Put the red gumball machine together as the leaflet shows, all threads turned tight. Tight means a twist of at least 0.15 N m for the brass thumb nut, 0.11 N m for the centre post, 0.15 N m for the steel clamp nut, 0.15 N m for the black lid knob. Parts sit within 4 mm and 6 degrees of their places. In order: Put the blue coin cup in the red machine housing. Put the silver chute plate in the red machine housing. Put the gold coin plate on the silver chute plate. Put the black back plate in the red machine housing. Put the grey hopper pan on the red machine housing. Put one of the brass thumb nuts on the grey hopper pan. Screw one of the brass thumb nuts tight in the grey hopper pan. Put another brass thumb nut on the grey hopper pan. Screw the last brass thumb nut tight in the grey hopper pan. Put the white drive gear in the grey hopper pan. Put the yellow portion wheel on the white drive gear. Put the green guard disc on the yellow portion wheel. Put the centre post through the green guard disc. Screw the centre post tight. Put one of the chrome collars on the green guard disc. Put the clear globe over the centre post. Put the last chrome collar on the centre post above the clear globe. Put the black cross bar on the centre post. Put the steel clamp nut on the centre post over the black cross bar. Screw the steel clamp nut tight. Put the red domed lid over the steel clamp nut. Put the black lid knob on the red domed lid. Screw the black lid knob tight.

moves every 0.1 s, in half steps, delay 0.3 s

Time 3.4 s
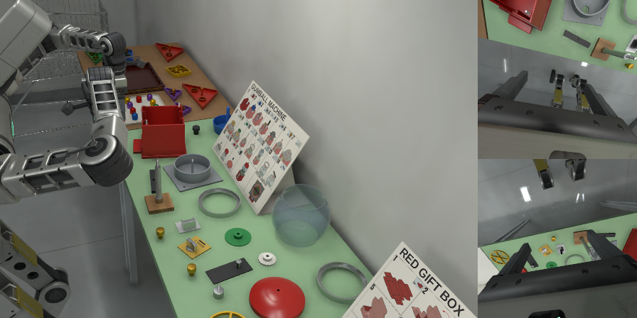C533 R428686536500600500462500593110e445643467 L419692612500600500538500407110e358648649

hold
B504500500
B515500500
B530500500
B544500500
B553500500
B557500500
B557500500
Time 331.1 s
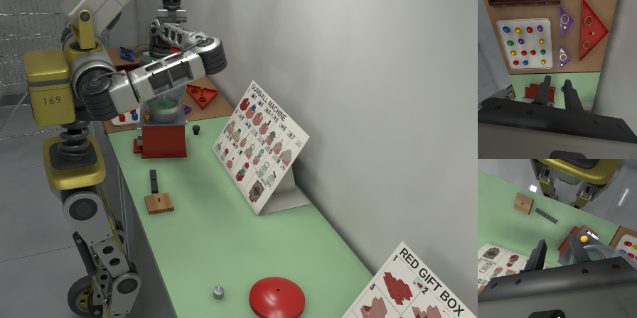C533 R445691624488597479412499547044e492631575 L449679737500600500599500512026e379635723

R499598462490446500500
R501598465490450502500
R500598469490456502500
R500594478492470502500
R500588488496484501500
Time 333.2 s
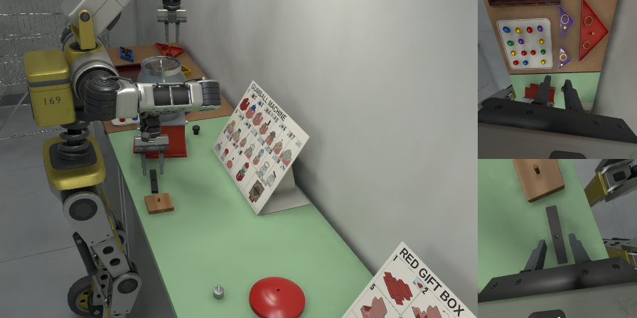C533 R446751606507594466402500480044e489664584 L449679737500600500599500512026e379635723

R500502498
hold
R500500500
R500500500500500500460
R500500500500500500460
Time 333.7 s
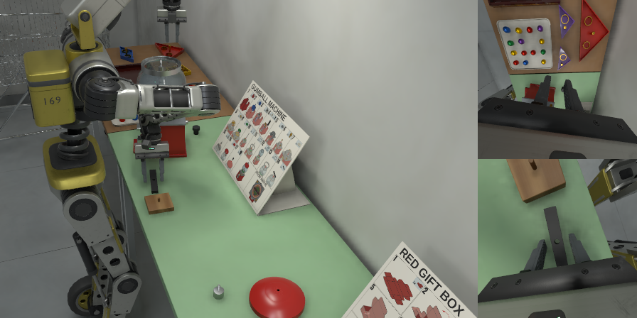C533 R446754605507594466402500481044e489665583 L449679737500600500599500512026e379635723

R500500500500500500460
R500500500500500500479
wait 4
R500480502500502500500
R501456504502506498500
R501434514507520493500
R501418524510536490500
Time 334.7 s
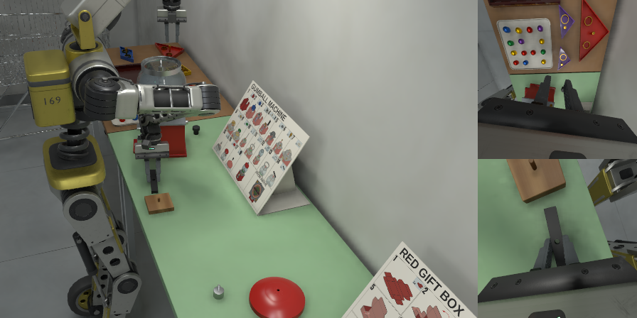C533 R446754605507594466402500481021e489664583 L449679737500600500599500512026e379635723

R500406531512546487500
R500402533514550487500
R501400535514552489500
R501400535514552489500
R501400535514552489500
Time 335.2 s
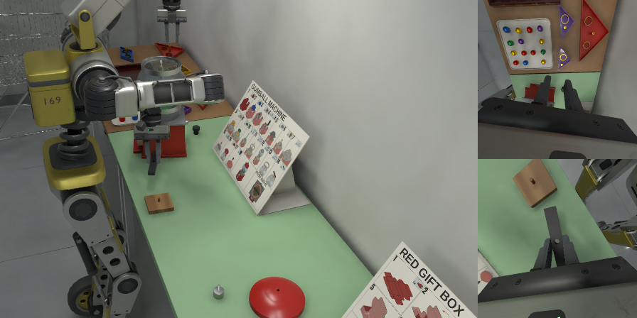C533 R446733611506596473401509510021e492650580 L449679737500600500599500512026e379635723

R501398536515554491500
R501398535513554493500
R501400535513554495500e490438490
R501404536513556495500e488438490
R501410538514558497500e484442491
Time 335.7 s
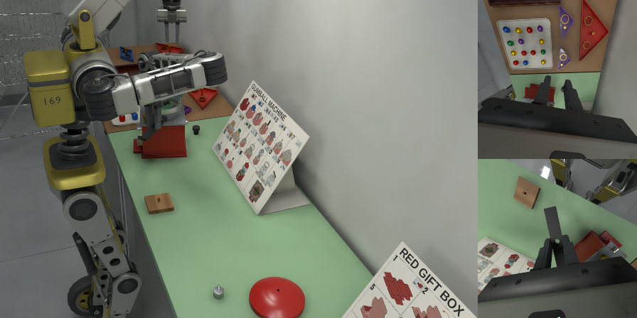C533 R446704620504599484420513558021e492635577 L449679737500600500599500512026e379635723

R501420538514560497500e484452493
R501428538514560499500e483458495
R501432538515560501500
R501434538515560501500
R501440538513560504500
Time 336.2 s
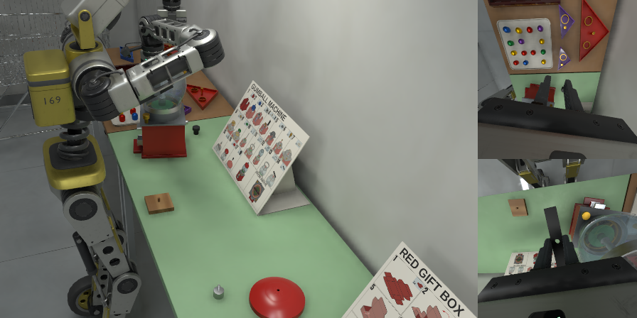C533 R446680630502600495463505593021e488620575 L449679737500600500599500512026e379635723

R501448538513560504500
R501462538513560506500
R500476539514558507500
R501488538512558510500
R501494538513560512500
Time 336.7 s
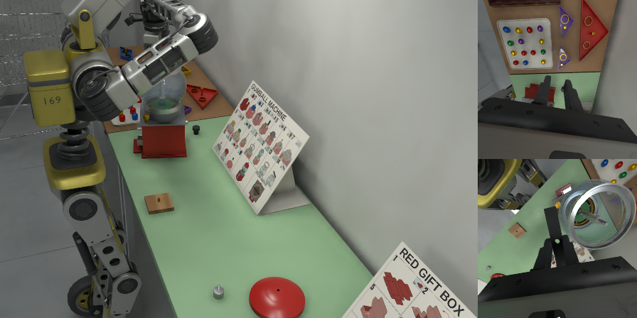C533 R447663641500600508520492598021e483611574 L449679737500600500599500512026e379635723

R501498538513560512500e489486504
R501500538511558514500e487486505
R501500538511558516500
R501500538511558516500
R501502536511554516500
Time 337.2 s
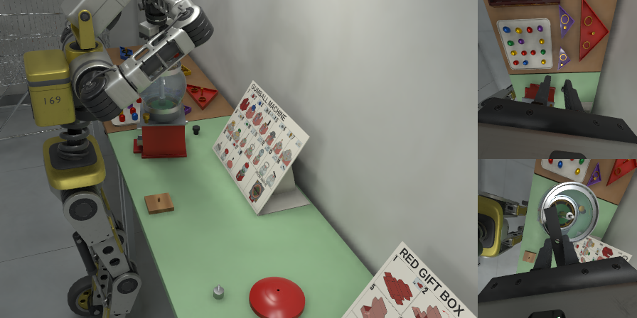C533 R447661651497598520570488570021e480607576 L449679737500600500599500512026e379635723

R500504533509550516500
R501504526507542515500
R502506522506532511500
R500514512505518507500
R499520504
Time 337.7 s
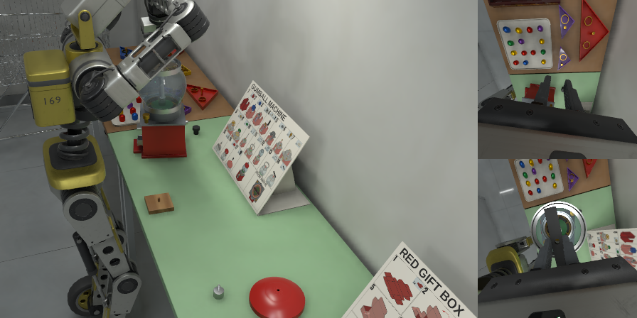C533 R447661661495595531597496526021e477606578 L449679737500600500599500512026e379635723

R500514500500502500500
R500506500
hold
hold
hold
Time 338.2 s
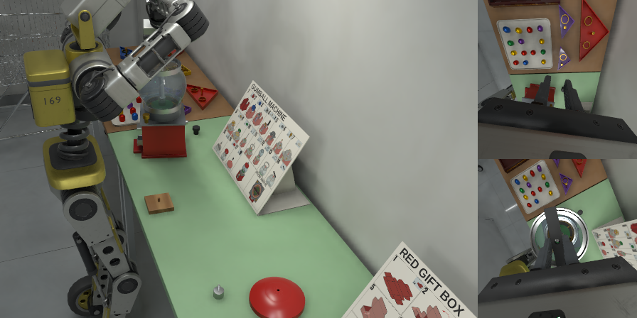C533 R447665664495594534599500514021e477607579 L449679737500600500599500512026e379635723

R500502498
R499504496500498500500
R500506498
R500508500
R500510500
R500512500
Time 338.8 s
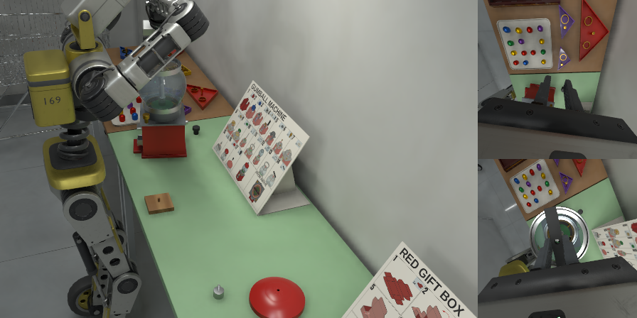C533 R447666663495594534599500515021e478607578 L449679737500600500599500512026e379635723

R500512500
R500510500
R500510500
R500510500
R500512500
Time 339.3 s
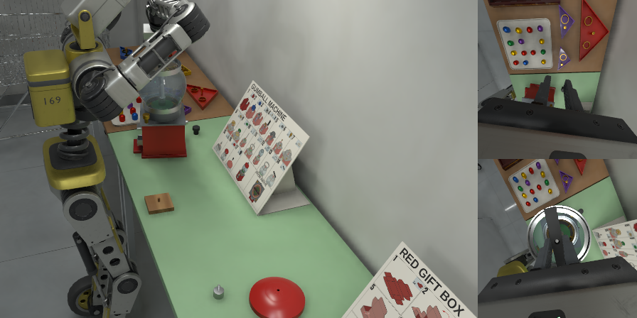C533 R447669663495594534599500515021e478608579 L449679737500600500599500512026e379635723

R500512498
R500510498
R500510500
R500508500
R500504500
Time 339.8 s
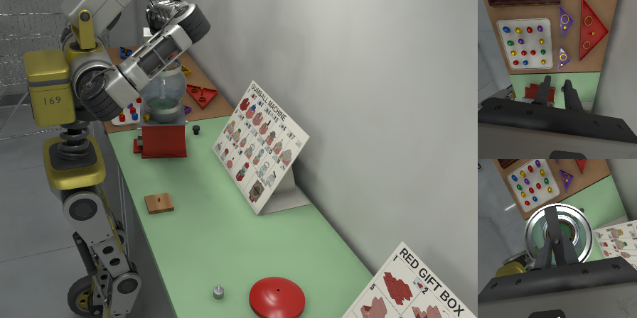C533 R447672663495594534599500515021e479609579 L449679737500600500599500512026e379635723

R500502500
hold
hold
R500502500500500500513
hold
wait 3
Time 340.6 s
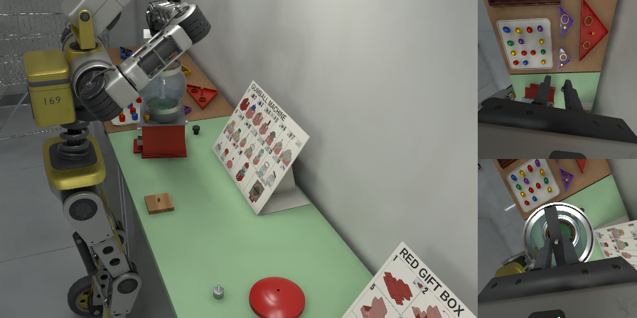C533 R447673663495594534599500515034e479609579 L449679737500600500599500512026e379635723

hold
R500480500500500500516
R502458498
R507444484
R512448467498502500500
R525478440496502501500
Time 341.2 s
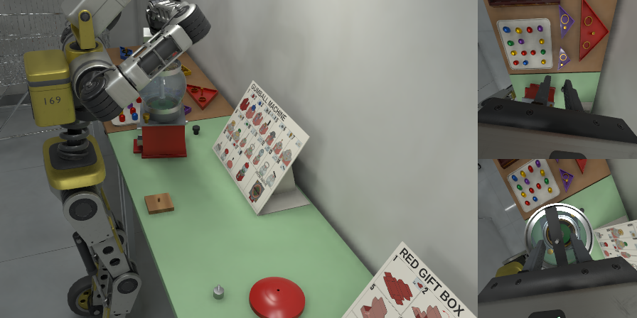C533 R447668663495594534599500515050e479608579 L449679737500600500599500512026e379635723

R534514416494504501500e528496423
R538534405494504501500e530502417
R536538405494504501500e528510417
R537540407494504501500
R537542409494504501500
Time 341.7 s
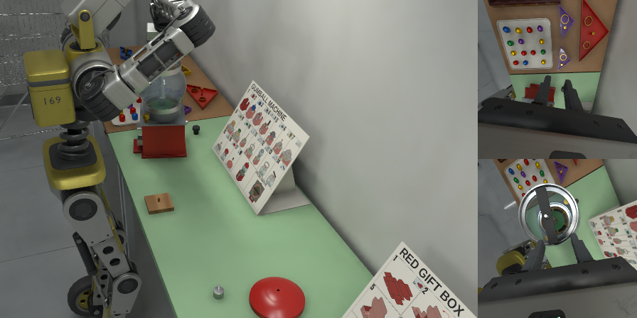C533 R454666645495595531599501512050e484606562 L449679737500600500599500512026e379635723

R537544409494504499500
R535544409494504499500
R535542409494504499500e501528412
R537542409492504502500e495530411
R537542407492504502500
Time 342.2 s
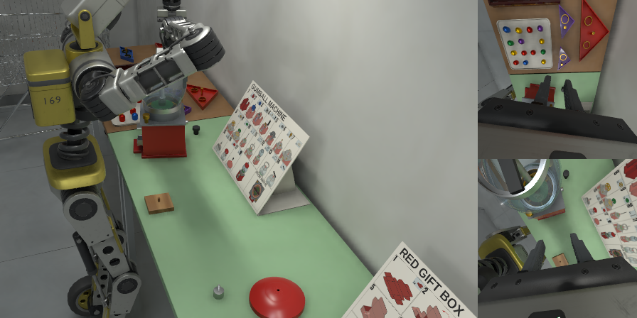C533 R465677620496596527600502508050e489613538 L449679737500600500599500512026e379635723

R537544407494504499500
R537544409494506499500
R537542409494506499500
R535542409494504499500e459546414
R535544408494504499500
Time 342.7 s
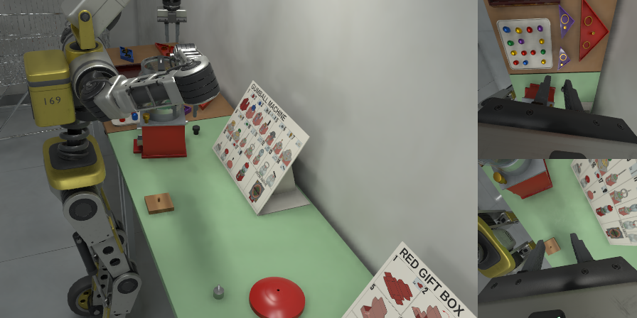C533 R475689595497598522600503504050e486624512 L449679737500600500599500512026e379635723

R537542409494504499500
R537542409492504502500
R537542409492504500500
R537542409494504499500
R537542409494504499500
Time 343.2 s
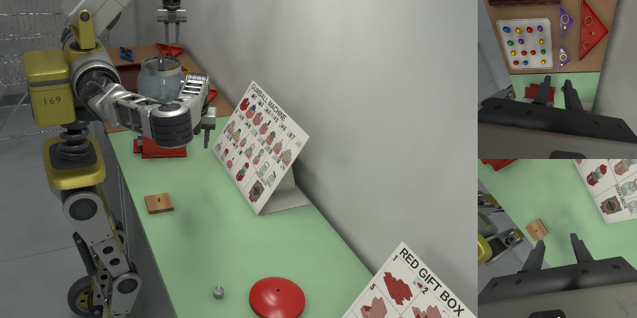C533 R485701569497599517600503500050e472640490 L449679737500600500599500512026e379635723

R537544407494506499500
R537544407494506499500
R537542409494504499500
R539542409494504499500
R539542409494504499500
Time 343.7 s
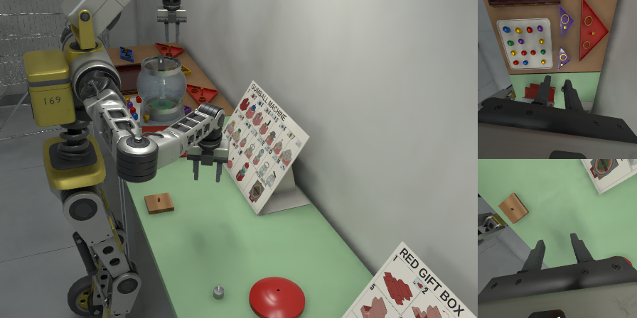C533 R495713544498599512600503495050e455652479 L449679737500600500599500512026e379635723

R537542409494504499500
R535542409494504499500
R537542409493506497500
R537542409493506497500
R535540411494504499500
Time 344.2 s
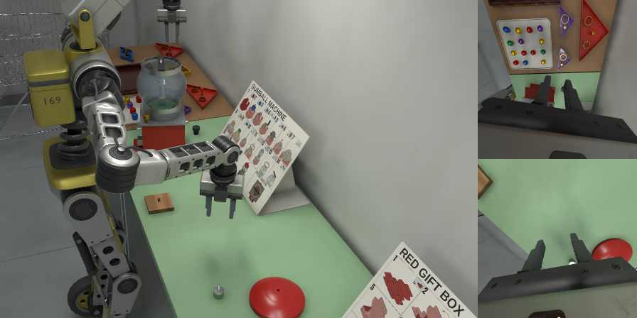C533 R505725519498600507600502491050e447655476 L449679737500600500599500512026e379635723

R534538416496502499500
R530534427496504499500
R524530438496504499500
R519522451496502499500
R515514464
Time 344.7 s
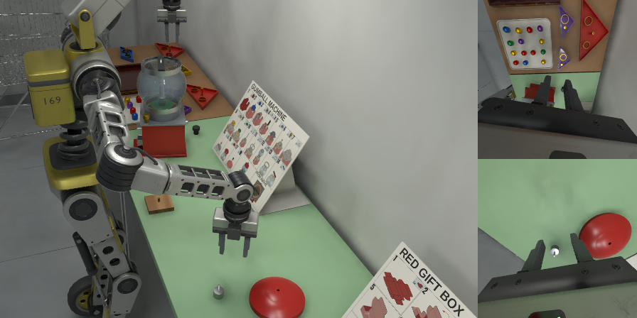C533 R515736495499600502599501487050e450653477 L449679737500600500599500512026e379635723

R509508482
hold
R500500500
hold
B499500500
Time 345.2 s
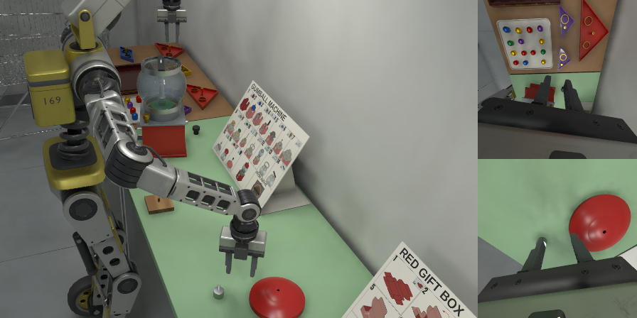C533 R518739487500600500599500486050e454653478 L449679737500600500599500512026e379635723

B491500500
B477500500
B466500500
B465500500
B475500500
hold
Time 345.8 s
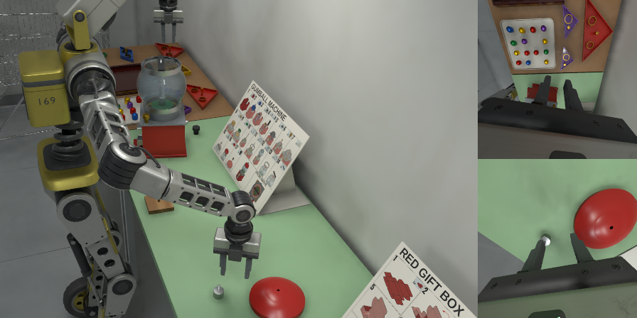C533 R510739484500600500599500486050e446653475 L441679734500600500599500512026e371635720

hold
hold
hold
hold
hold
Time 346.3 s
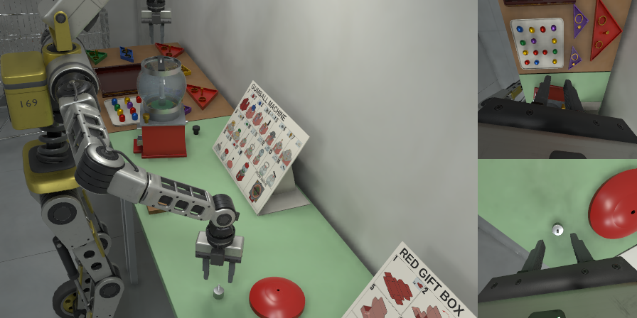C533 R504739482500600500599500486050e440653473 L435680731500600500599500512026e365635718

hold
R500512500
R500524500
R502524500
R500518500
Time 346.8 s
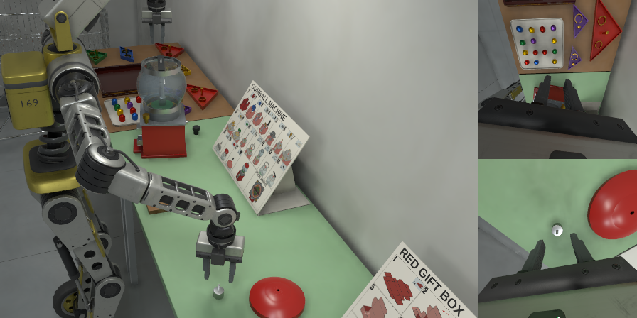C533 R504740482500600500599500486050e441653473 L435679731500600500599500512026e365635718

R500510500
hold
hold
hold
hold
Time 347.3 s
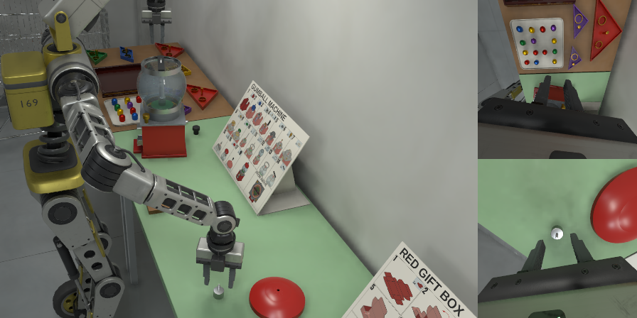C533 R504744482500600500599500486050e443652474 L435679731500600500599500512026e365635718

R498516502498502500500
R499532504
R501538504
R500538500500500498500
R500530500
R500520500e509508506
R500510500e503506504
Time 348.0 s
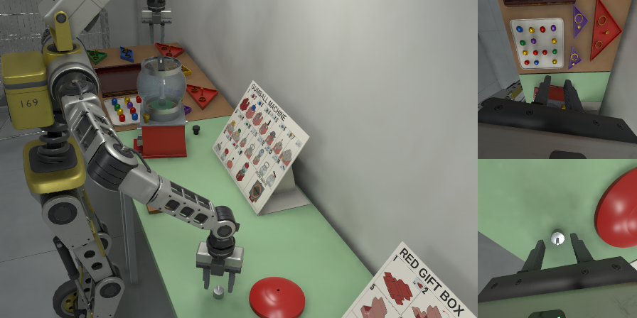C533 R504751483500600499599500485050e448653476 L435679731500600500599500512026e365635718

R500504500e500502502
Re502502502
hold
hold
R500498500500500500460
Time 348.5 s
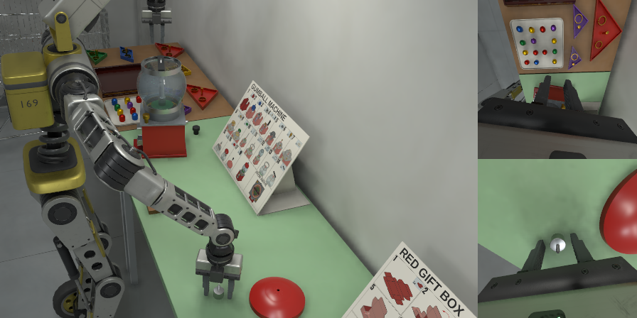C533 R504755482500600499599500485050e449654477 L435679731500600500599500512026e365635718

R500498500500500500460
R500500500500500500464
hold
hold
hold
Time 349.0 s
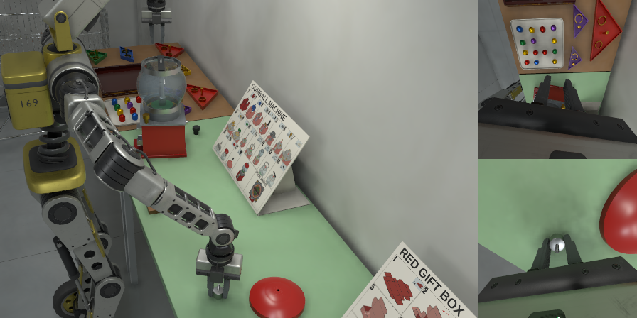C533 R504755482500600499599500485027e449654477 L435679731500600500599500512026e365635718

R499480504500498500500
R496462511500494500500
R485454536500482500500
R474454564500468500500
R469452582500458500500
R466452586500456502500
R465452589500454502500
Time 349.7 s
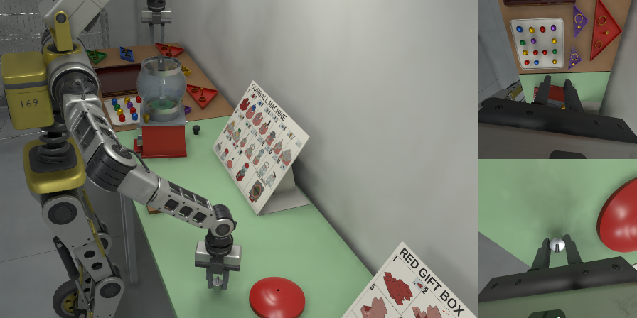C533 R502747488501600499600499495027e442652474 L435679731500600500599500512026e365635718

R465452589500454502500
R465452589500454502500
R465452591502454502500
R465454591502454502500
R465454589500454500500
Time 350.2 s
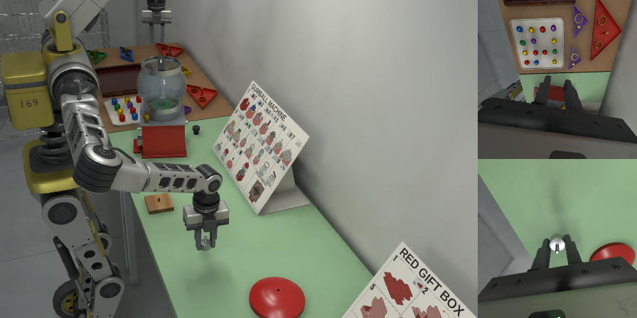C533 R492734512500600499593500538027e439652472 L435679731500600500599500512026e365635718

R465452589500454500500
R465452589500454502500
R465452589500454502500
R465452589500454502500e563482543 Le500500500
R465452589500454500500
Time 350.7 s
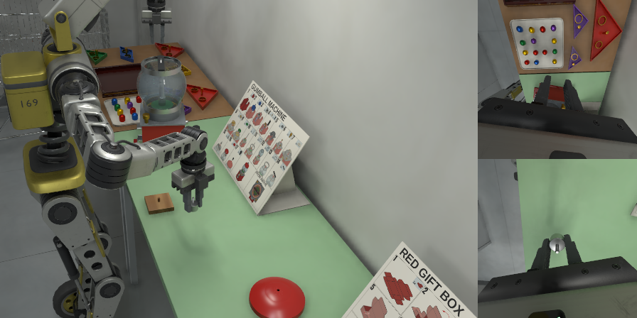C533 R482720537501600499567500574027e448651477 L435679731500600500599500512026e365635718

R465452589500456500500
R465452591502456502500
R465452591502454502500
R465452589500454502500e562464588
R465452589500454500500e554456597
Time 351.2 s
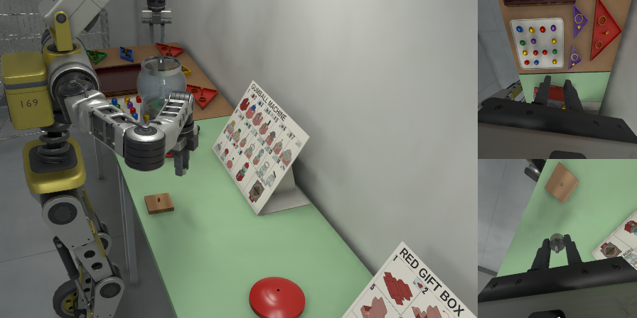C533 R472707561500600499530501596027e467645492 L435679731500600500599500512026e365635718

R465452589500454500500
R465452589500454502500
R465454589502454502500
R465452589502454500500
R465452589500454500500e506466605
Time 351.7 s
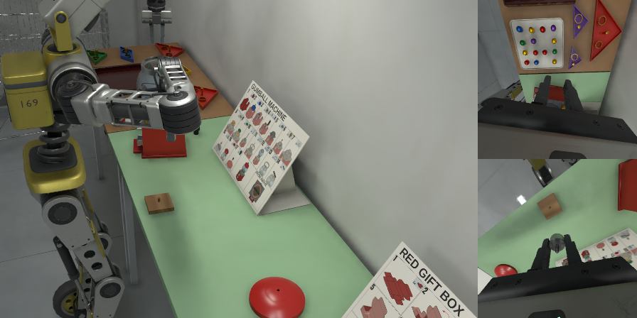C533 R462694585500600499485501599027e481635519 L435679731500600500599500512026e365635718

R465452591500454500500e498468602
R465452591502454500500e491474598
R465452589502454500500e484478595
R465452589500454500500e478480594
R466452588500454500500e471480589
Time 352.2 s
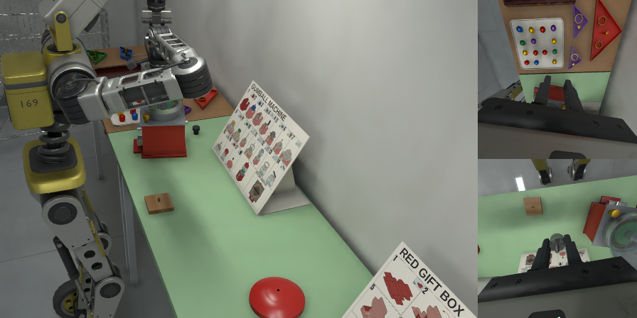C533 R453681610500600499444501583027e482626548 L435679731500600500599500512026e365635718

R465452589500456502500
R465452589502456500500
R466454586502454500500
R467456582502456500500
R472462573500462500500e440470559
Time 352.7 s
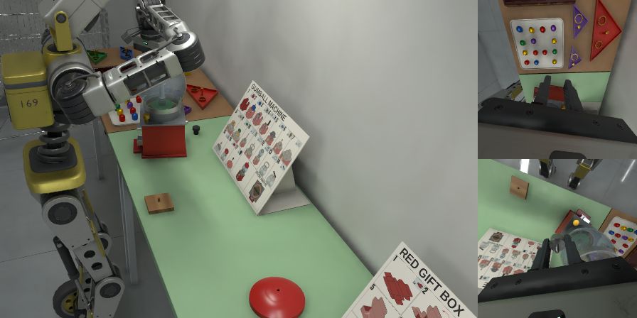C533 R443667635499600499414500552027e473621573 L435679731500600500599500512026e365635718

R476468562500468500500e442468546
R483474546502476500500
R488480533502482500500
R493490518
R497496507
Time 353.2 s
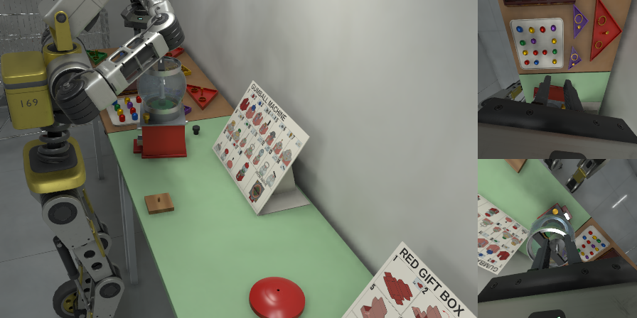C533 R434657655500600499402500518027e458616589 L435679731500600500599500512026e365635718

hold
hold
B501500500
B510500500
B524500500
